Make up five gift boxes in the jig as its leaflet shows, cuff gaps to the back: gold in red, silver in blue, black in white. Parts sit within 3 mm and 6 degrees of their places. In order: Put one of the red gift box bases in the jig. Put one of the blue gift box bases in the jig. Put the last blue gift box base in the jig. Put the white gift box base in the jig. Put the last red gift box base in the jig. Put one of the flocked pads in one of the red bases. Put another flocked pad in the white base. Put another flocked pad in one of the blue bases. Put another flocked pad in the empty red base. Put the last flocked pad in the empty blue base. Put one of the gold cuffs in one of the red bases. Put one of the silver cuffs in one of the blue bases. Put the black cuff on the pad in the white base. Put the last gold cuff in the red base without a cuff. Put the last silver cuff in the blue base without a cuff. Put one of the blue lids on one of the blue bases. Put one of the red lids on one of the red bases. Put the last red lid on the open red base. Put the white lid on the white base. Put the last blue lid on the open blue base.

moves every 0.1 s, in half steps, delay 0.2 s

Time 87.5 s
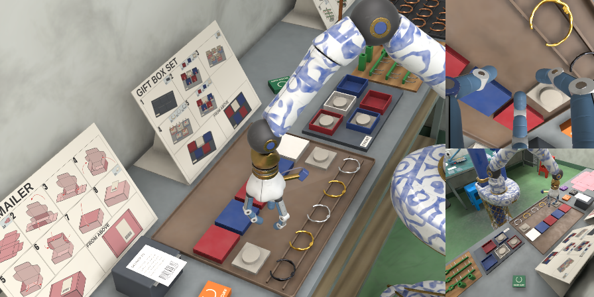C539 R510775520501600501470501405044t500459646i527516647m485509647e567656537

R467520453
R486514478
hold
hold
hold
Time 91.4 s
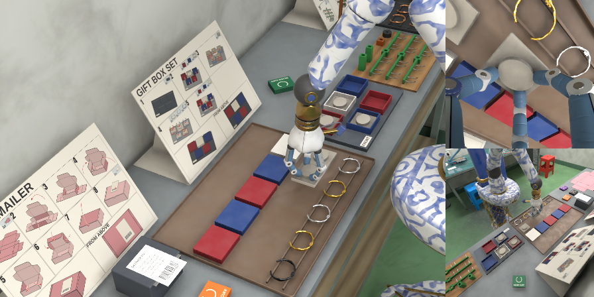C539 R537772561497600499470498405036t500462646i524514646m489506646e589643560

R575500609
R577500608500502500500
R577500608
R575500609501500502500
R573500610
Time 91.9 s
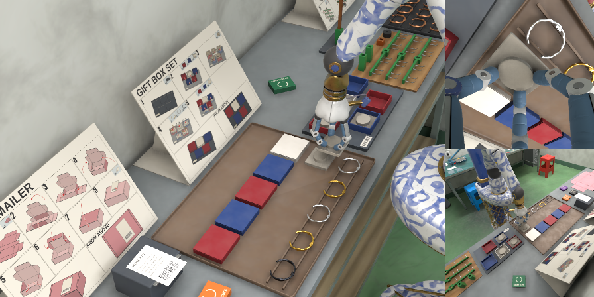C539 R557772590494600499470497405036t500462646i524514646m489506646e605642574

R575500609500500500500
R574500607500500500500
R574500607501500502500
R574500607501500502500
R571502607
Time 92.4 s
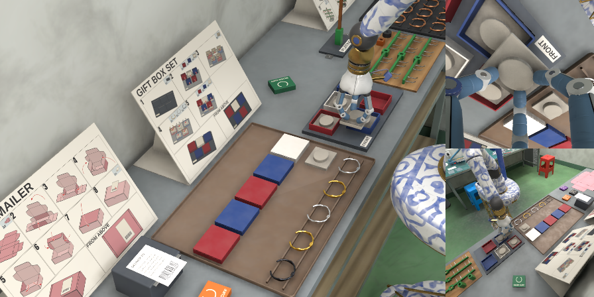C539 R578772622493600498470496405036t500462646i524514646m489506646e621647587

R566504600
R552510576
R535514549
R515510524
R503504508
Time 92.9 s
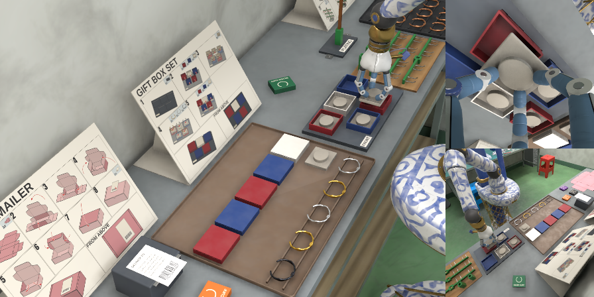C539 R596773648492600498470496405036t500462646i524514646m489506646e633656597

hold
R499500498
hold
R500504500501500504500
R500508500499498508500
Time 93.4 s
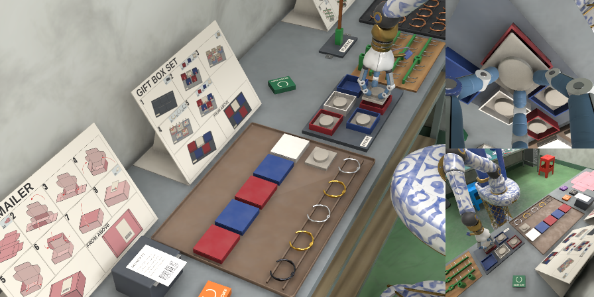C539 R598775651492600499470497405036t500462646i524514646m489506646e634658599

R500508500
R500508500500500503500
R503506500
R506504501i493494498
R504504502502500496500
